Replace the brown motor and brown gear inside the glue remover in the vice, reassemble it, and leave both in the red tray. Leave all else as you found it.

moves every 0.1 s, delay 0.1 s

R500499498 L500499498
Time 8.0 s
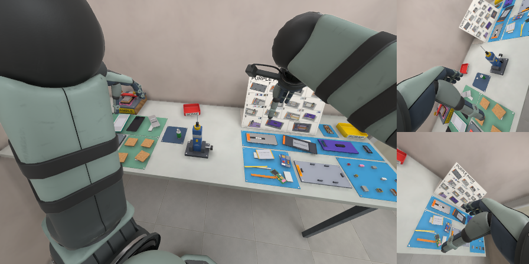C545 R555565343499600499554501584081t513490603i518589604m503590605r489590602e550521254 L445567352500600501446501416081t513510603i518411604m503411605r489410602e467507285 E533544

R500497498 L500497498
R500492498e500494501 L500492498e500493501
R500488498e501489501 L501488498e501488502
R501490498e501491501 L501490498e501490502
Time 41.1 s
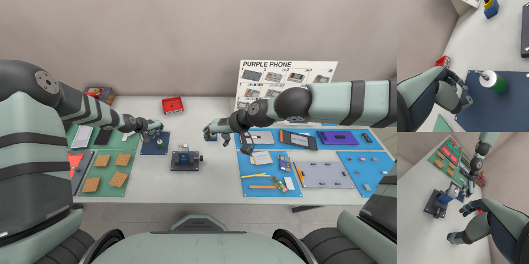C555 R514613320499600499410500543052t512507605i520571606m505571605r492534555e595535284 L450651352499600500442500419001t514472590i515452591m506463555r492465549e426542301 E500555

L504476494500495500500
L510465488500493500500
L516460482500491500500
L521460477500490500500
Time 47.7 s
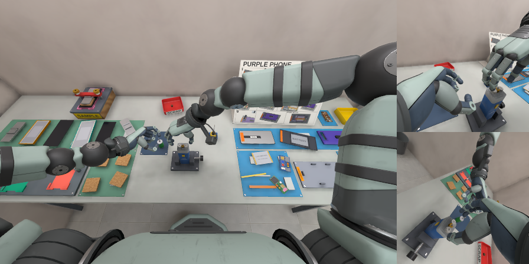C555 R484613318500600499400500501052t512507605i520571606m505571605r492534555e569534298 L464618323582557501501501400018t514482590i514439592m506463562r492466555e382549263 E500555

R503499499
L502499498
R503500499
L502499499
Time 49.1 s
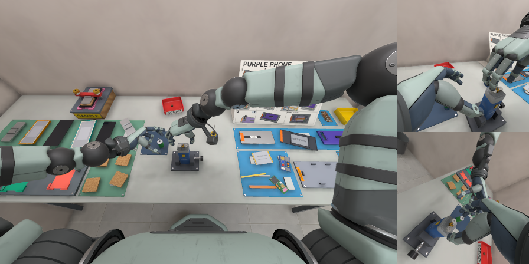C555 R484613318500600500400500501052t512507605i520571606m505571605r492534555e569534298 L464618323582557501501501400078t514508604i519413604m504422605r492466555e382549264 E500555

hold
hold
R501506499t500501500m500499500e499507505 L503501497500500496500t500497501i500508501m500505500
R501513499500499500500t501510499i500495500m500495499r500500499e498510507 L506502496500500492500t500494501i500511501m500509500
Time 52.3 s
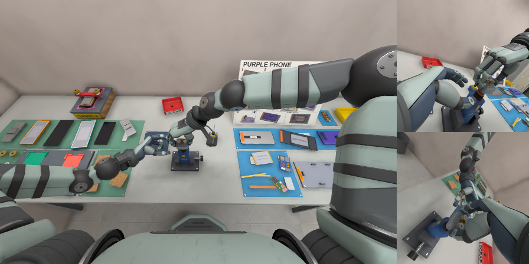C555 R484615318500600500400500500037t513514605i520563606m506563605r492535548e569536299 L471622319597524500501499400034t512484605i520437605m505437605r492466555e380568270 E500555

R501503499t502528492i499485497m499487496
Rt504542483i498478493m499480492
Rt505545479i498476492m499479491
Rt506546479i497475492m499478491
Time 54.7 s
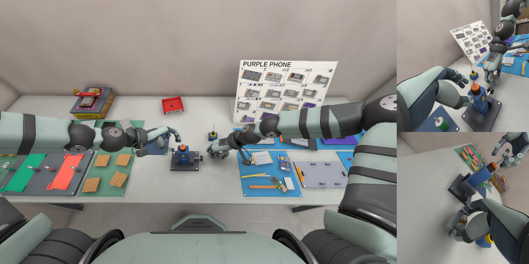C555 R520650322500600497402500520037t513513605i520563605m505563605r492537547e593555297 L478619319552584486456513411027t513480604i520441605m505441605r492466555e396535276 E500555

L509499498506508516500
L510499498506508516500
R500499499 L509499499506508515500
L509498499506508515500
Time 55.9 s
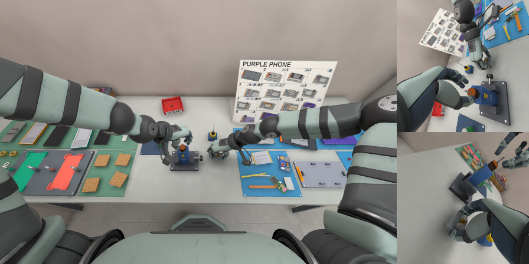C555 R520650322500600497402500520037t513513605i520563605m505563605r492537547e592555297 L484618319500600499429499429028t513481604i520441605m505441605r492466556e431514278 E500555

hold
hold
R499499499
hold
hold
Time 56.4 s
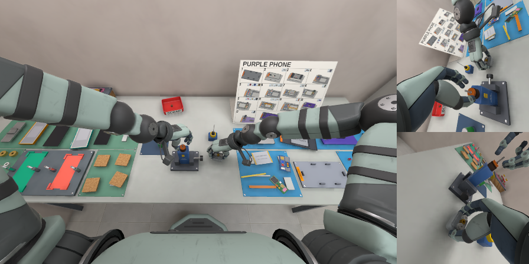C555 R519650322500600497402500520037t513513605i520563605m505563605r492537547e592555297 L485618319500600499429499429028t513481604i520441605m505441605r492466556e431513278 E500555

R499500499
hold
hold
R500502499t501517497i499491499m500493498 L499503499
R500504499t501515498i499492499m500494499 L498507500501500500500t500495500i499502500m500502500r500500499
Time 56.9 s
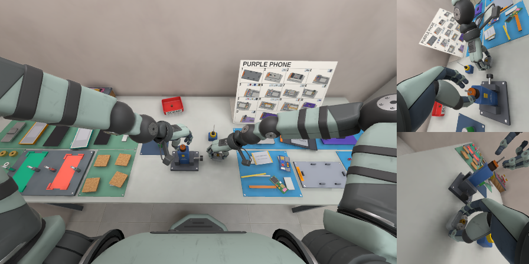C555 R519650322500600497402500520037t513513605i520563605m505563605r492537547e592556297 L485618319500600499429499429028t513481604i520441605m505441605r492466556e431513278 E500555

R500506499t500513498i499493499m501495499 L498509500t500499500i500501500m500501500r500500499
R499505499t500512498i499494499 L499508499t500498500
R499503499t500511499m500495499 L499504499t500495499i500502500m500503499r500500499
Rt501510499m500496499 Lt500499500i500499500m500501500r500500501
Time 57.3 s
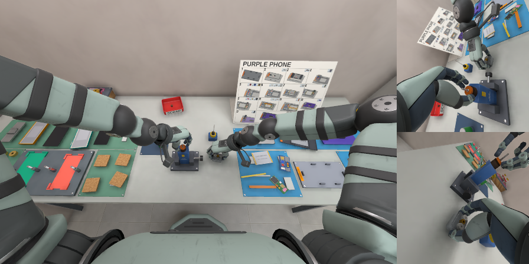C555 R519652322500600497402500520037t512513605i520563606m506563605r492537547e592557298 L484621319500600500429500429024t513479604i520442605m505442605r492466555e431515281 E500555

Ri499495499r500499501 Lt500496499i500502500m500502500r500500499
Rt501508499i500496499m500497499 L500500499t500501501m500500501r500500501
Rt500503500i500499500m500499500r499500500 L500500499t500497500i500504500m500504500
Rt500499500i500501500m500501500r500501499 Li500504500m500504500
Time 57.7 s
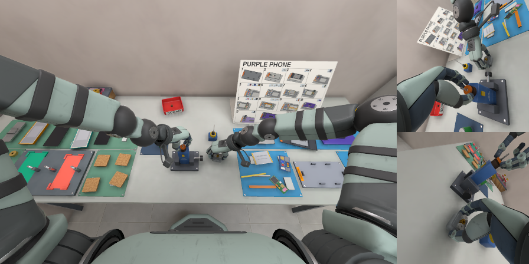C555 R519652322500600497402500520038t512513605i519563606m506563605r492536548e592557298 L484622319500600500429500429020t513476604i520443605m505443605r492466555e431516281 E500555

Lt500496500i500504500m500505500
Rt500499500i500501500m500501500 Lt500501500i500504500m500499500
Rt500499500i500501500m500501500 Lt500498500i500501500m500501500
Rt500497500i500503500m500503500 Lt501494498i499501499m500503498r500500498
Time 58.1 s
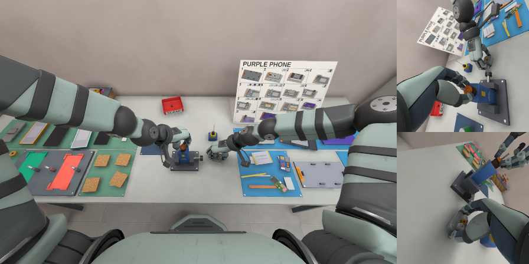C555 R519653322500600497402500520041t512511605i520565606m506565605r492537547e592557298 L484622319500600500429500429017t513476605i520447605m505446605r492466555e431516281 E500555

Rt500494500i500507500m500507500r500499503 Lt501495499m500503499
Rt500496500r500499504 Li500502499m500503499r500500497
Rm499504500r500499504 Lt500496499i500502500
R500497499r500499504 L500499499r500500498
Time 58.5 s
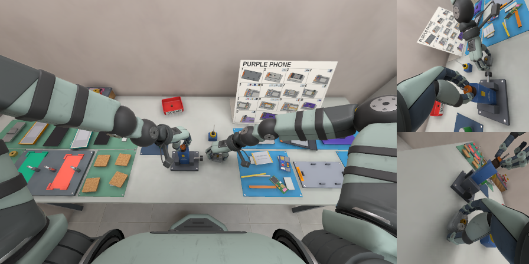C555 R519653322500600497402501520052t512507605i520571606m506571605r492536550e592557298 L484622319500600500429500429016t513475604i520446605m505446605r492466553e431516281 E500555

R500490499r500499504e504498497 L500494499r500499498
R499483499t501500500r500499504 L500490499
R500480498r500499503 L500487498
R500481499 L499487498
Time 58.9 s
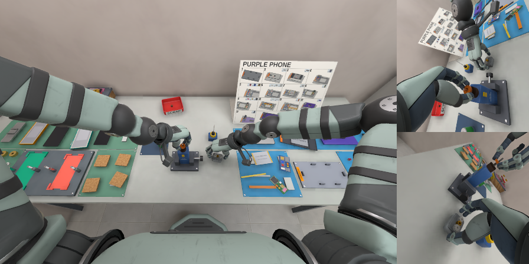C555 R519648322500600497402500520052t512506605i520572606m505571605r492535554e593556297 L484619319500600500429500429015t513474604i520447605m505447605r492465551e431515279 E500555

R499488499t500501500 L499487499
L500489499t500495499
L500493500
hold
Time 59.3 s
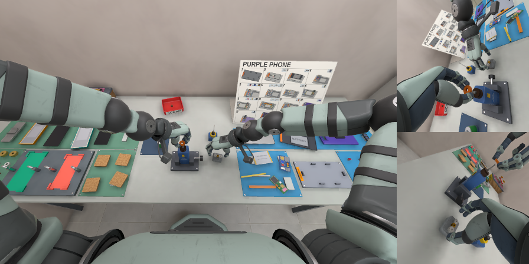C555 R519644322500600497402500520052t513507605i520572606m505571605r492534555e594553295 L484614319500600500429500429015t513474604i520447605m505447605r492465551e430512275 E500555

L500499499
Li500503499m500503499r500500499
hold
hold
L499500499
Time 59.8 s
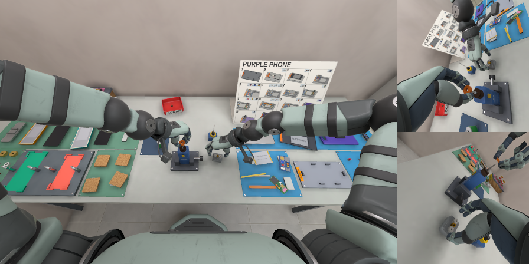C555 R519644322500600497402500520052t513507605i520572606m505571605r492534555e594553295 L484614319500600500429500429015t513474604i520447605m505447605r492465550e430511274 E500555

hold
L499500499t500496499i499501500
Lm500502499
Lr500500501
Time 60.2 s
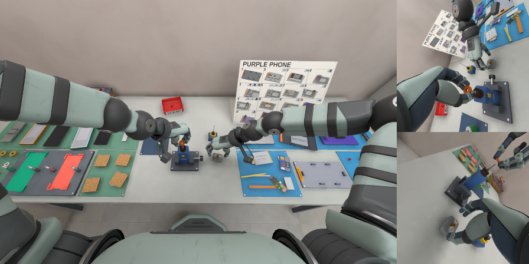C555 R519644322500600497402500520052t513507605i520572606m505571605r492534555e594553295 L484614319500600500429500429015t513474604i520447605m505447605r492465550e430512274 E500555

hold
R500499499500503501500 L494499502
R501498499499507502500 L486498508
R501498499498510504500 L476501514
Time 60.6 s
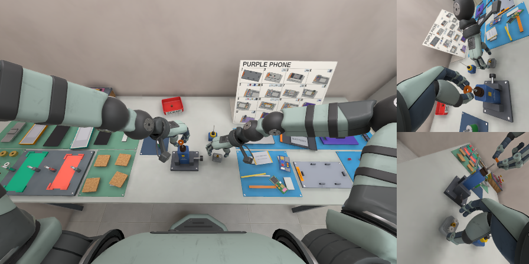C555 R519644322499600497403499523052t513507605i520572606m505571605r492534555e594553295 L482614320500600500429500429015t513474604i520447605m505446605r492465551e429512274 E500555

R501498499497514505500 L468507519500500499500
R502498499496516505500 L464513521
R503498500496516506500 L464518521
R504498499497516506500 L466523520t500495499
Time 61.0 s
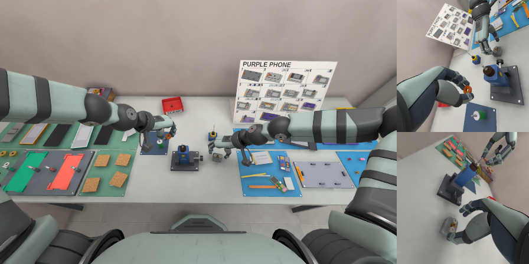C555 R520643322490599493410494543052t513507605i520572606m505571605r492534555e599555292 L468618329501600500429500429015t513474604i520447605m505446605r492465551e419517276 E500555

R504499498497516505500 L470526518r500500499
R504499498496516506500 L476526513i500503499m500503499
R504499498496516506500 L485524508
R504500498497516505500t500502500i500498500m500497500 L493516504
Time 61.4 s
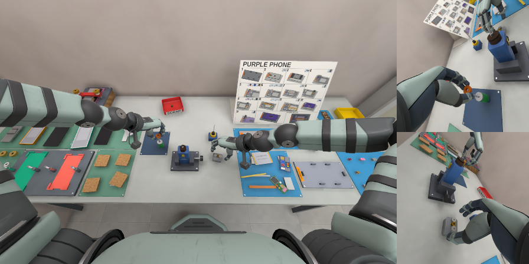C555 R522643322479597491424490565052t513507605i520572606m505571605r492534555e604558288 L456630336500600500429500429015t512474604i520447605m505446605r492465550e411526282 E500555

R504500498497517506500i500499500m500498500
R504499498497517506500t500505500i500498500m500497500r500500498 L500500499t501496499i500501500m500502500
R504500498496516505500t500501500m500499500r500499500
R504500499496516506500t500502500m500498500r500499500e508510493
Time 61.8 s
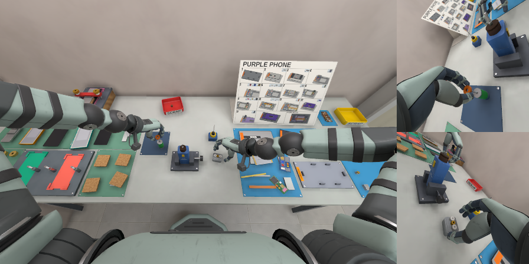C555 R523643321469595493444488582047t513510605i520570606m505569605r492534555e608561285 L455633337500600500429500429015t513474604i520447605m506446605r492465550e410530285 E500555

R503500499497516506500t500505499i500497499m500497499r500500499 Lr500500501
R504500499497516505500t500500499i500499500m501500500r500501501
R504501498496516505500t500499500m500501500
R503501498496516506500r500500501
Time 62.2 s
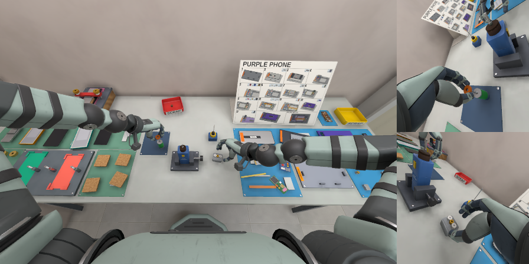C555 R525643322460591496467490594043t513512604i520568605m505567605r492534555e611565282 L455633337500600500429500429015t513474604i520447605m506446606r492465551e410530285 E500555

R503500498497516506500
R504501498497516506500
R503501498497516505500
R502501498496517505500
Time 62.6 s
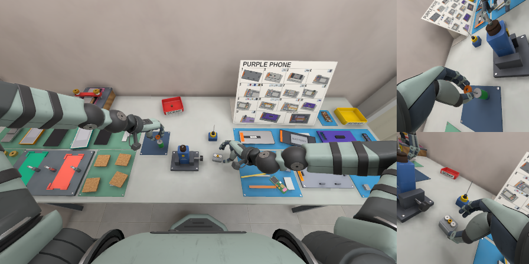C555 R526643321451587502492493599046t513510605i520569606m505568605r492534555e612567281 L455633337500600500429500429015t513474604i520447605m506446606r492465551e410529285 E500555

R502502498496516506500
R502502498497514505500
R501502498498512504500
R499501499499508502500
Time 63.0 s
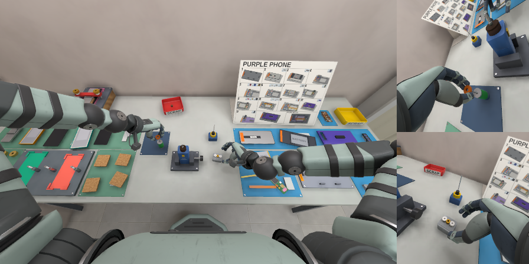C555 R527644321446584510516499599046t513510605i520569606m505568605r492534555e611569283 L455633337500600500429500429015t513474604i520447605m506446606r492465551e410529285 E500555

R499500499
R500499499500500500500
hold
hold
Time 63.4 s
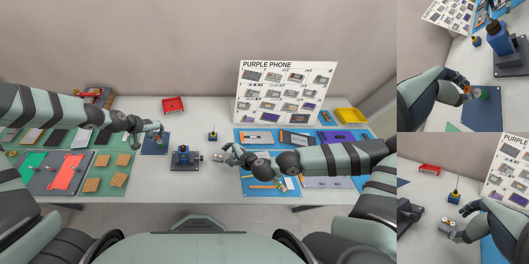C555 R527644321445583511520500598046t513510605i520569606m505568605r492534555e610569285 L455633337500600500429500429015t513474604i520447605m506446606r492465551e410529285 E500555

R500500499 L500504499
L500508499e497509505
L500509499
L500509499
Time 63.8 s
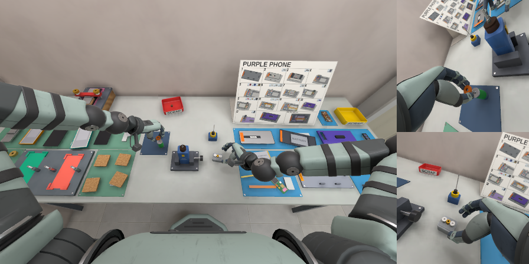C555 R526644321445583511520500598046t513510605i520569606m505568605r492534555e609569285 L455635337500600500429500429015t513474604i520447605m506446606r492465551e410531286 E500555

L500509499
L500509498
L500509498
L500508499
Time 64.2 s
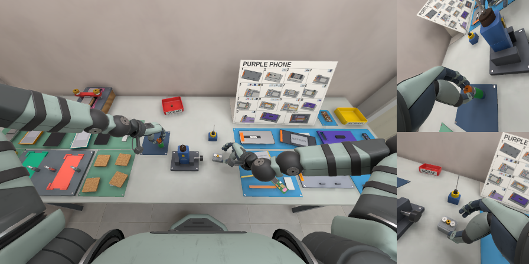C555 R526644321445583511520500598046t513510605i520569606m505568605r492534555e609569285 L455639336500600500429500429015t513474604i520447605m506446606r492465551e409534288 E500555

L500505499
Lt500497499
Lt500499500i500501500m500501500
Lt500501500i500499500m500499500
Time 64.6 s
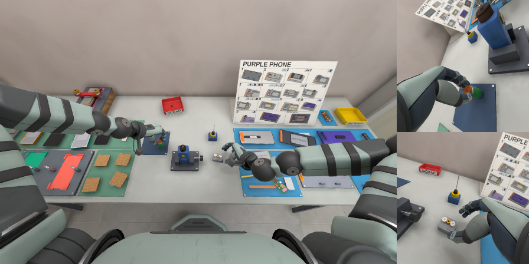C555 R526644321445583511520500598046t513510605i520569606m505568605r492534555e610569285 L456641337500600500429500429015t513475604i520447605m506446606r492465551e409536289 E500555

hold
Lt500501500i500498500m500498500
Lt500501500i500498500m500498500
Lt500503500i500496500m500496500
